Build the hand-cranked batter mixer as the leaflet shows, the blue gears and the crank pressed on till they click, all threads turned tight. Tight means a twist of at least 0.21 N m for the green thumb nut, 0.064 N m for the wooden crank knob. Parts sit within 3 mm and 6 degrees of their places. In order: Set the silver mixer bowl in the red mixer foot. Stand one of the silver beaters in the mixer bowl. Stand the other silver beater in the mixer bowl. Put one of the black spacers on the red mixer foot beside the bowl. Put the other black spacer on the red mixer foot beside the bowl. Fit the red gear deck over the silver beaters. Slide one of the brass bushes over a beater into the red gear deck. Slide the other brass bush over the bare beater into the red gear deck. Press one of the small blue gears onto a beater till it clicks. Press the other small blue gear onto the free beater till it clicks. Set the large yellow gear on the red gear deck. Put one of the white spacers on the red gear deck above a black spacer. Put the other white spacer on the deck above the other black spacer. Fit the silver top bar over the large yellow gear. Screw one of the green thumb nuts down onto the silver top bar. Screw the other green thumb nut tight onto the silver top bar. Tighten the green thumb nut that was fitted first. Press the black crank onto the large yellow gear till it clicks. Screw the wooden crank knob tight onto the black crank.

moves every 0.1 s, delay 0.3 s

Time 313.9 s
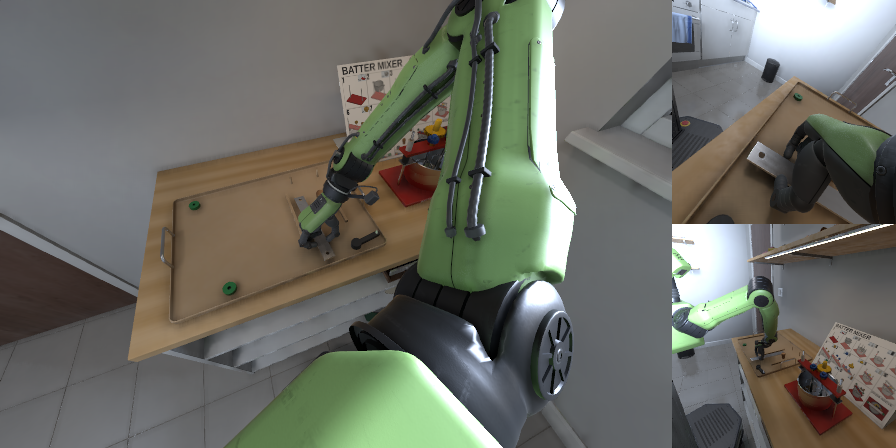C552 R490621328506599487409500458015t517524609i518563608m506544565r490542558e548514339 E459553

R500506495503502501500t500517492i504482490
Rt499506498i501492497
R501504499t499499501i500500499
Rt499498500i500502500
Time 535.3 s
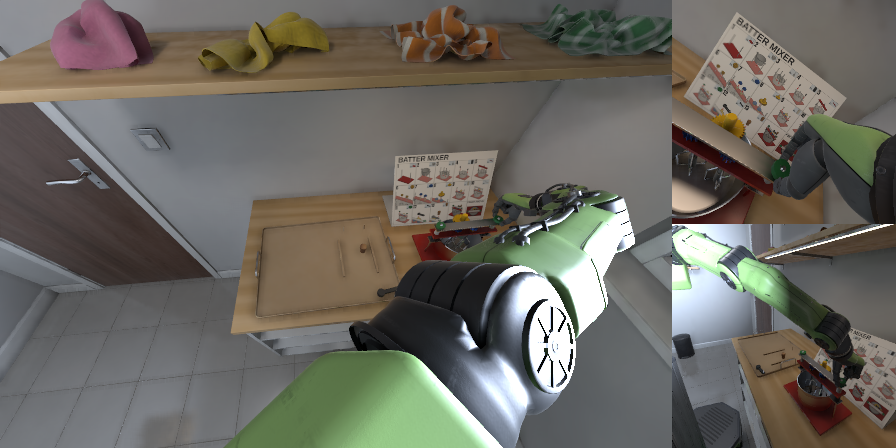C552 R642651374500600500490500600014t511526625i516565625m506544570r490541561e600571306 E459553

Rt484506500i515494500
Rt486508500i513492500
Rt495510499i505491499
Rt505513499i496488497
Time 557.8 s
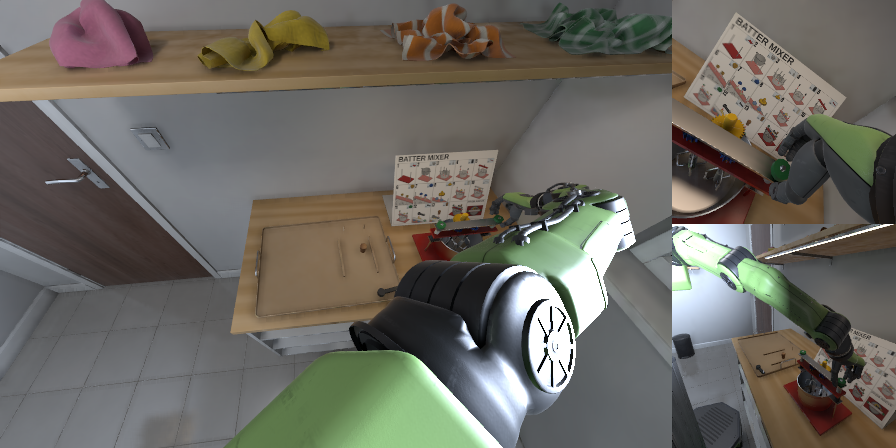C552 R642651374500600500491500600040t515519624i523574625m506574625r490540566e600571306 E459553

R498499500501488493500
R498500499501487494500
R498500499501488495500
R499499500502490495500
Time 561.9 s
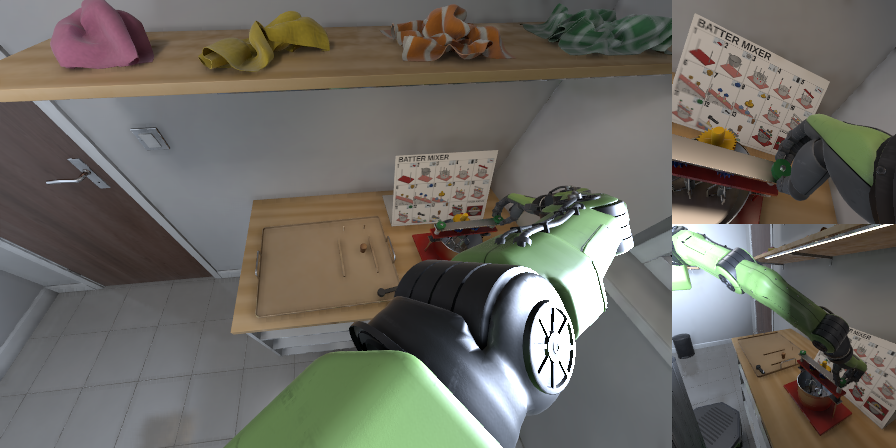C552 R642651374487599502512499599018t508529623i524562625m508564625r490543556e600572305 E459553

Rt500498500i500502500m501501500
Rt500498500i500503500m501503500
Rt501497500i500504500m501504500
Rt503493500i500508500m500508500r500499502
Rt506491500i500510500m499509500r500498506
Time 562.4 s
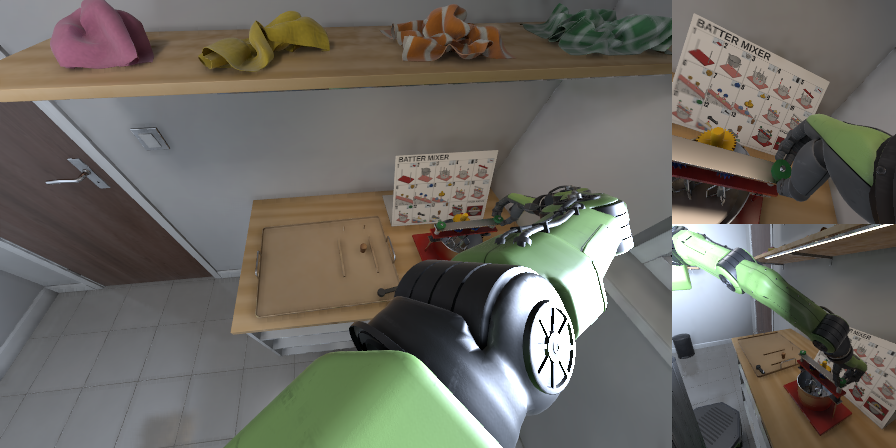C552 R642651374487599502512500599022t506526623i525563625m507565625r490543556e600572305 E459553

Rt506494500r500497507
Rt505497501r500498506
Rt503500501i499501501r500499504
Rr500500503
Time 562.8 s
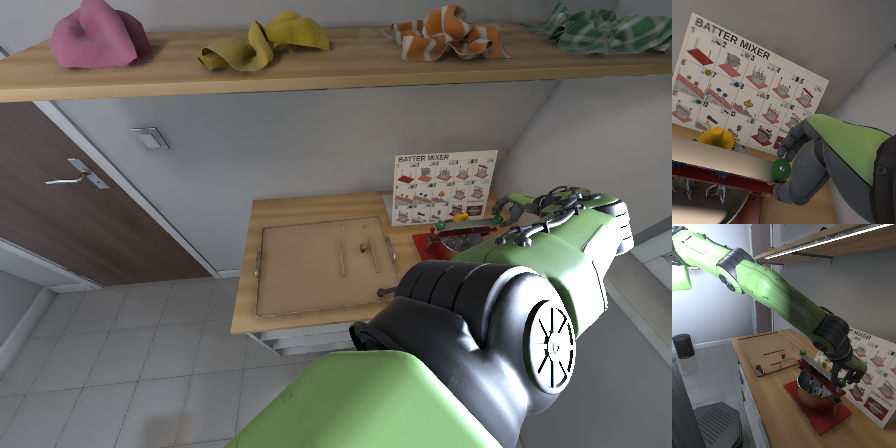C552 R642651374487599502513500599039t511519623i524573625m507574625r490542560e600572305 E459553

hold
hold
R499499500499496497500
R499499500499491494500
R498499500499487492500
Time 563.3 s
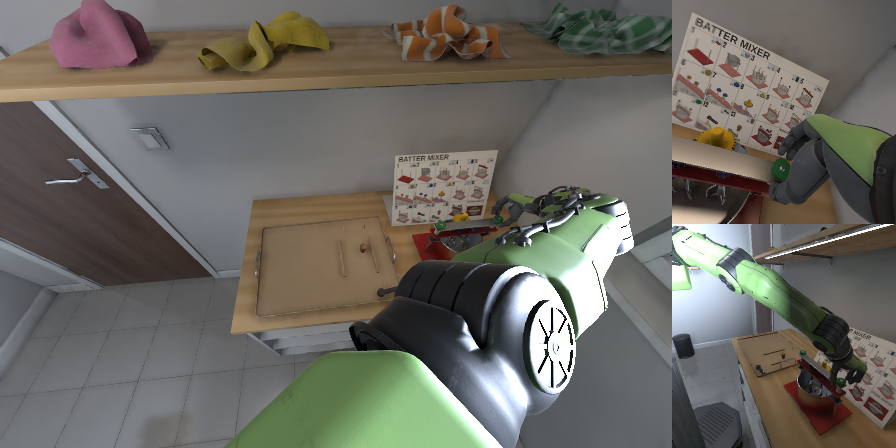C552 R642651374487599502513500599042t515518624i524575626m507575625r490540565e600572305 E459553

R498500500500486491500
R498500500500485492500
R498500499501485492500
R499499500501486493500
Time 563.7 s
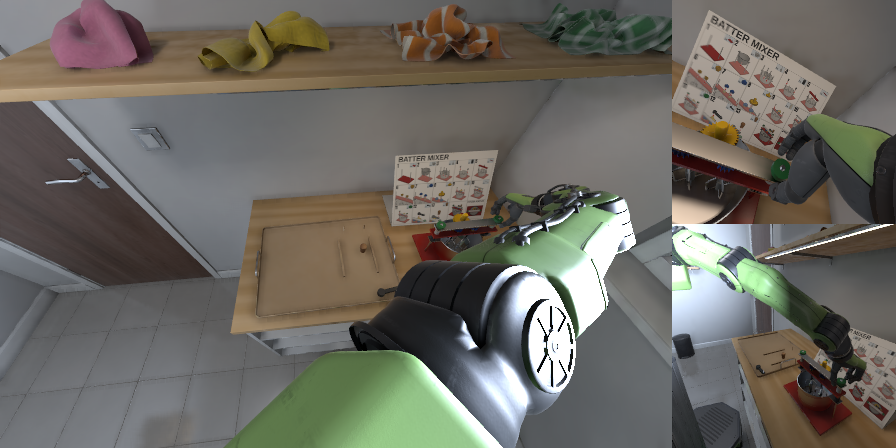C552 R642651374493600500502500600042t515518624i524575626m507575625r490540566e600571306 E459553

R499500499501487493500
R499500499501487494500
R498500499502488495500
R499500499502490495500
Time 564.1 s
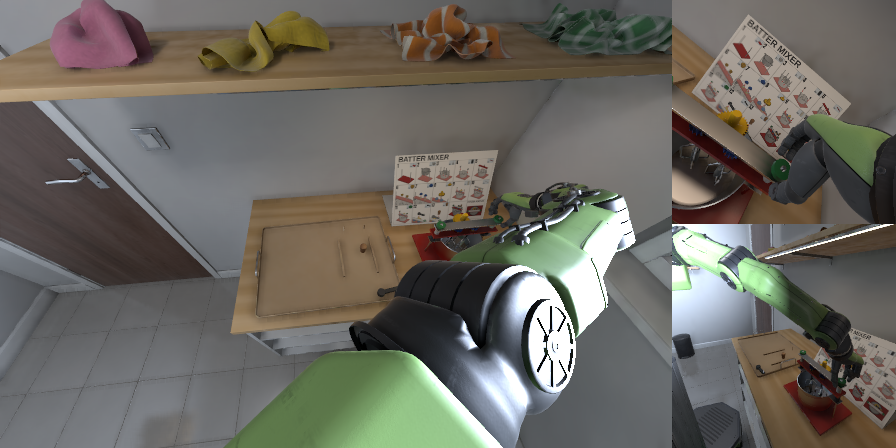C552 R642651374505600501482500598042t515518624i524575626m507575625r490540566e600571306 E459553

R499500500501492496500
R499499500501495498500
R499499500
R500500499500500500500
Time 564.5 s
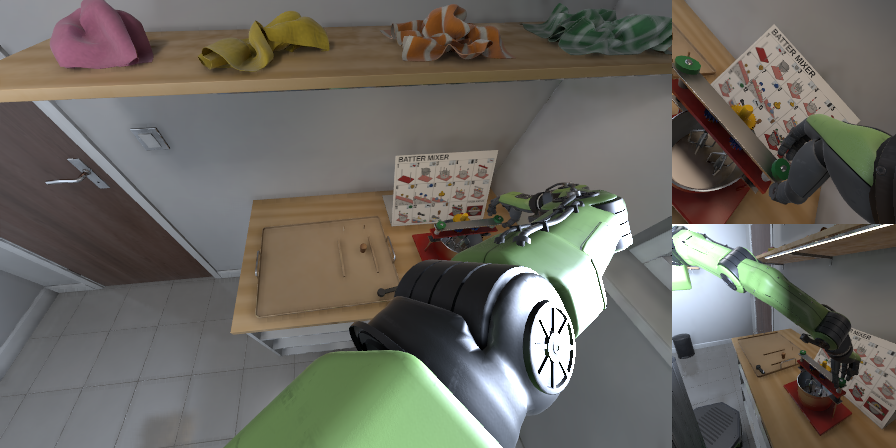C552 R642651374513599504466500594042t515518624i524575626m507575625r490540566e600571306 E459553

Rt500505500i500495500m500496500
Ri500494500m500495500
Rt500505500i500494500
Rt500504500i500494500m500495500
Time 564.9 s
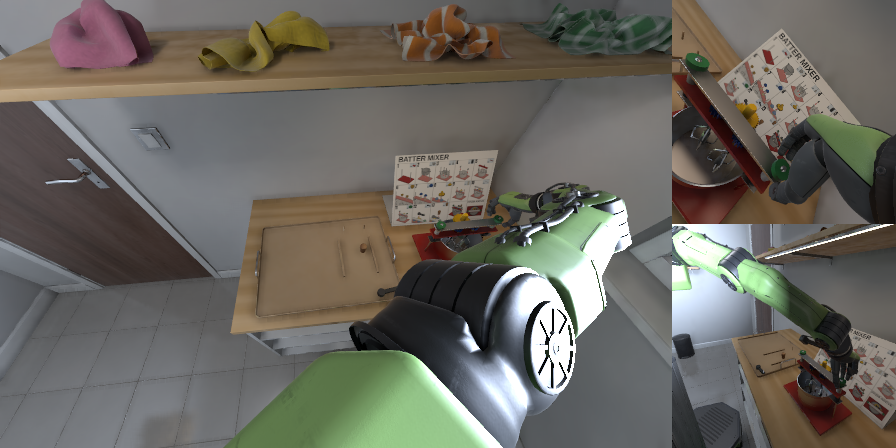C552 R642651374514599506461500592042t515518624i524575626m507575625r490540566e600571306 E459553

Rt500504500i500494500m500495500
Rt500504500i500493500m500495500
Rt500505500i500498499m500495500
Rt500500499m500495500
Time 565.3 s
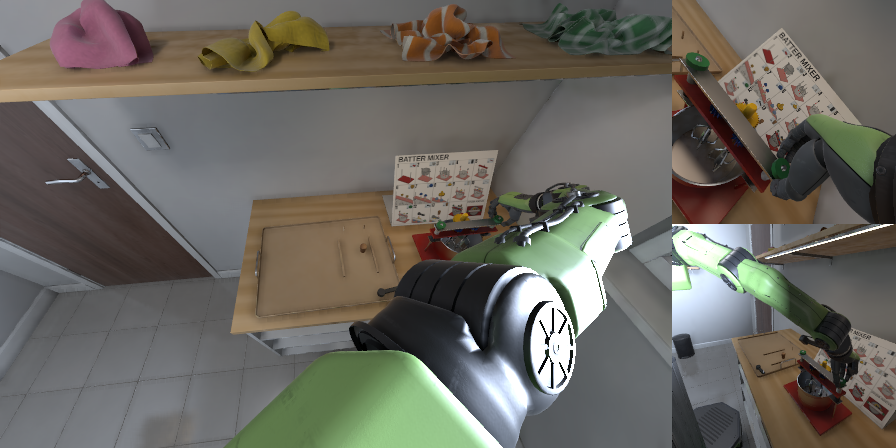C552 R642651374514599506462500592030t515524624i524568626m507570625r490540566e600571306 E459553

Rt500502499i500496499m499500500
Rt501516495i499488497m499494497r500500499
Rt503528491i498483495m499489495r500500497
Rt503529491i497483495m500488495
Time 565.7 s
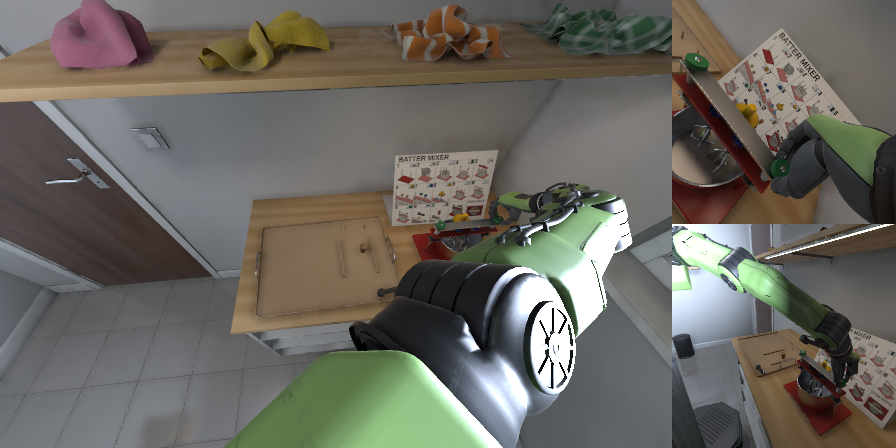C552 R642651374514599506462500592025t515525624i524566626m507565626r490540566e600571306 E459553

R499499500500501500500t503531488i497481493m500488494r500500497
R500499500499504502500t504534486i496479492m500486494r500500497
R500500500498508503500t505537484i496477491m499484493
R500499500498510505500r500500497
R500499500498512505500t504530488i496481493m499488495r500501497
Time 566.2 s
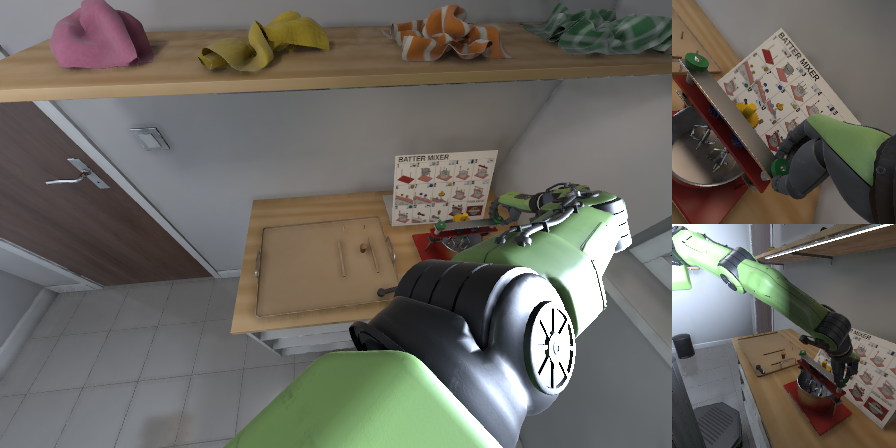C552 R642651374514599506462500593020t515528624i525564626m506563625r490540563e600571306 E459553

R501499500499512506500t505527490i496483494m500490496
R501499500499512506500r500501498
R502499500499512506500t508531488i497482493m499488494r500501498
R501499500499512506500t510534485i496480492m499485493
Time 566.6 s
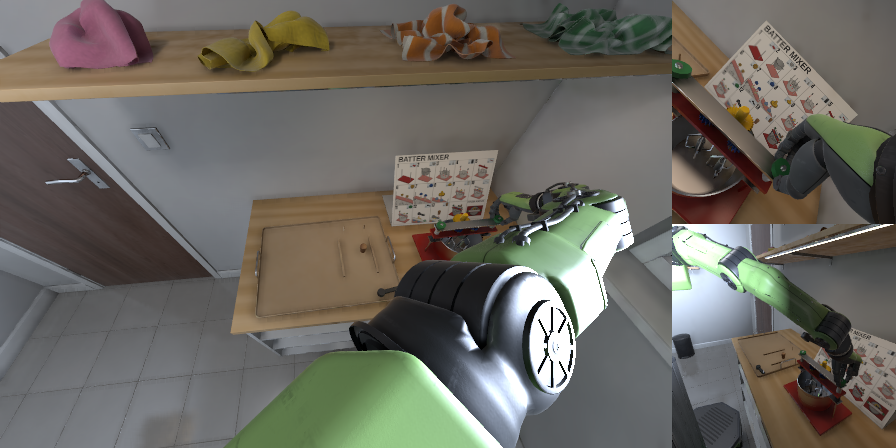C552 R642651373508600502475500597019t512528624i525563626m506563624r490541559e600571306 E459553

R502499500499512506500t511537483i496479491m499483492r500501499
R502499500500512506500t513537483r500501499
R502499500500511506500
R501499500500510506500t515536483
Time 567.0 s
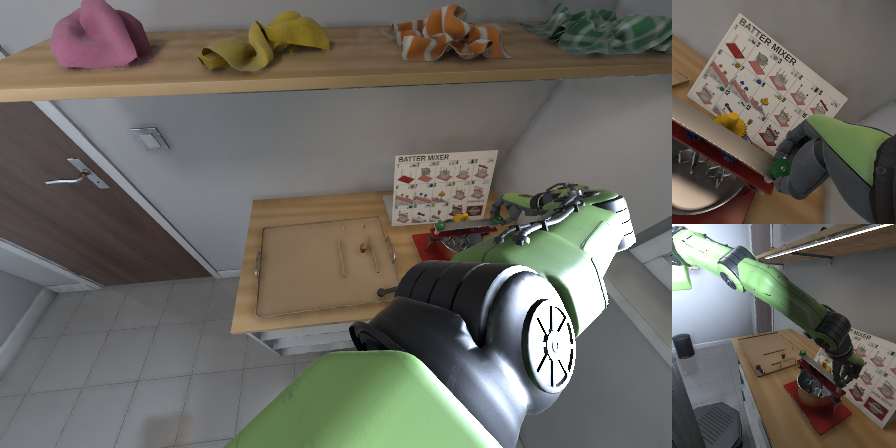C552 R642651373500600500491500600019t510529624i525562626m506563624r490542556e600571306 E459553

R501499500500509505500
R501499500501508504500
R501499500501505503500t518536483i493479491
hold
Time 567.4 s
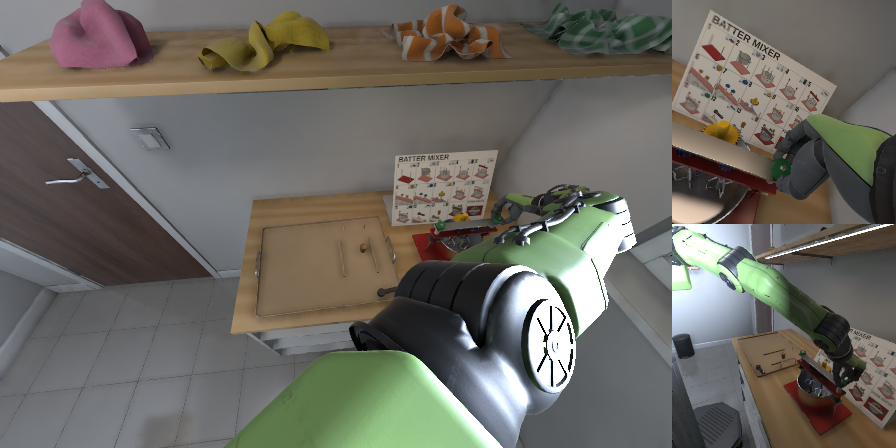C552 R642651373491600500506500600017t508530623i527561625m507564624r490543555e600571306 E459553

hold
Rt516528489i497483493m499486494
Rt506510498i500494498m499495498
Rt500499500i501501500m500501500
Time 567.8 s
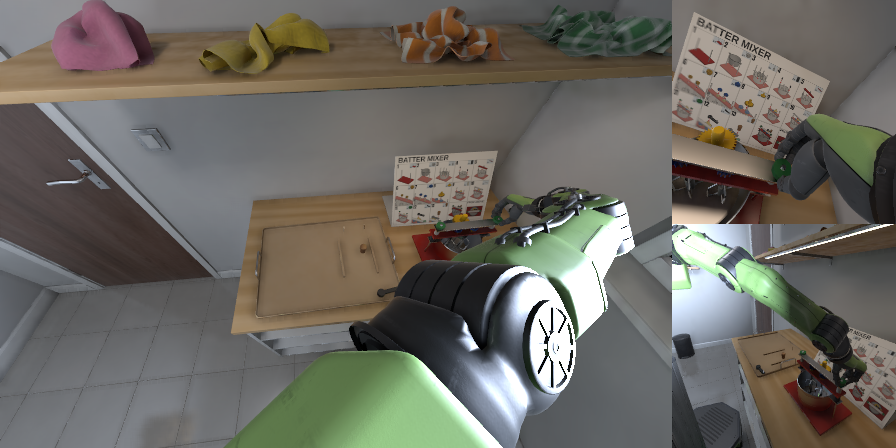C552 R642652373487599502512500599018t507530623i524562626m507564624r490543555e600572305 E459553

Rt500498500i500502500m500502500
R500500500t501497500i499503500m500503500
Rt501496500i499504500m500504500
Rt505489500i500513499m500511500r500498505
Rt506491501i499511500m500508501r500499505
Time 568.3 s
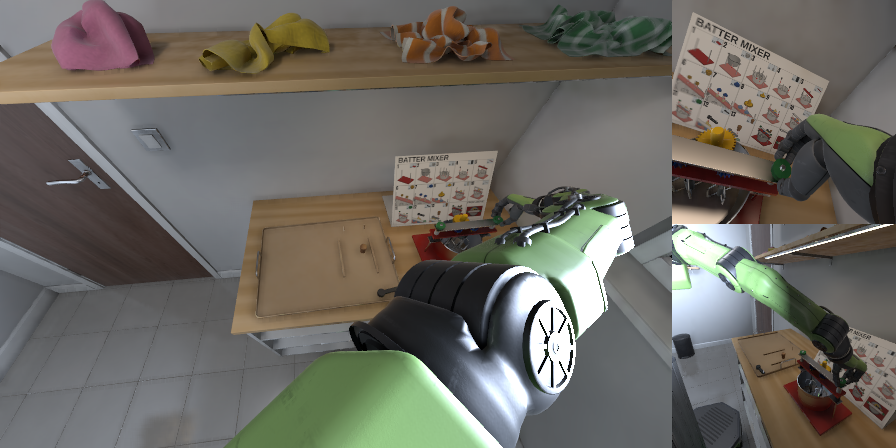C552 R642651374487599502513500599022t506528623i526564626m507566625r490543555e600572305 E459553

Rt506494501i499507500m499504501r500500506
Rt504499501m499500500r500499506
hold
Rr500499503
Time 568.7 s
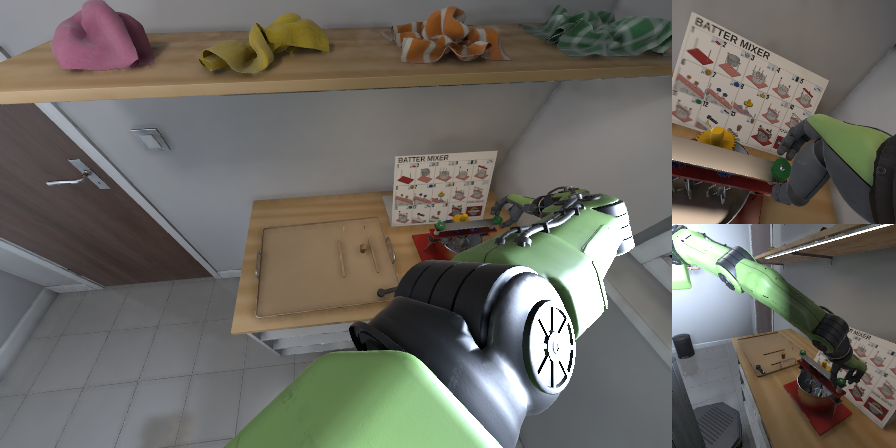C552 R642651374487599502513500599042t512518624i525575625m507576625r490542560e600572305 E459553

hold
Rr500500501
hold
R500499500
R500495500
R500487500e500489501
R500478500e500480501
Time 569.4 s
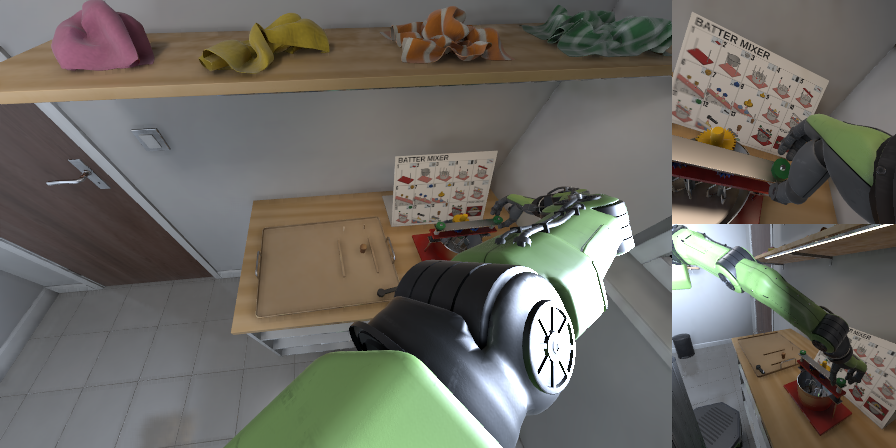C552 R642651374487599502513500599042t514518624i524576626m506575625r490540566e600572305 E459553

R499472500e500473501
R498470499e500474501
R499472499e500475501
R499476499e500476500
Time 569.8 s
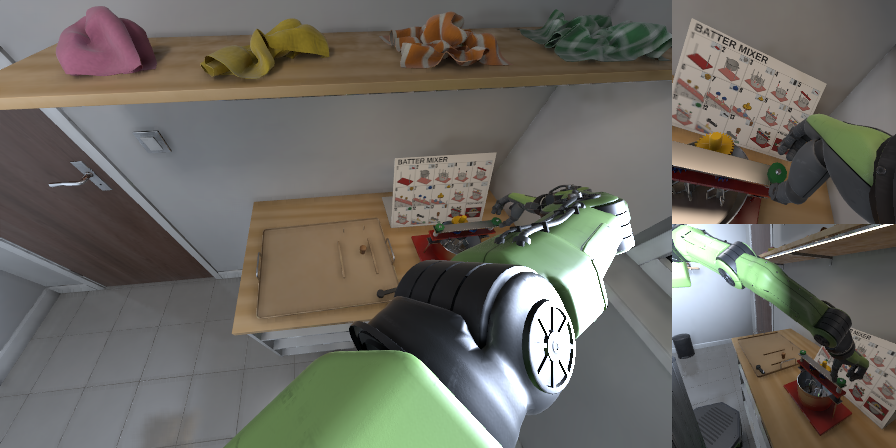C553 R643650374487599502513500599042t514518624i524576626m506575625r490540566e600571305 E459553

R499483499e501478498
R499491499
hold
hold
